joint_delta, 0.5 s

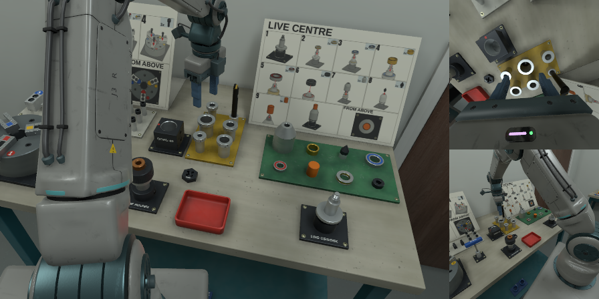R joints -6 38 -26 88 18 58 -82, 611 -106 142, -1 0 -100, 84 -54 -1, 62. Torso joints 554. Base. Camera -115 -136 635, 73 -3 -68, 0 -100 4

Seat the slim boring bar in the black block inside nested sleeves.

R508522510507508470495500 B500500500
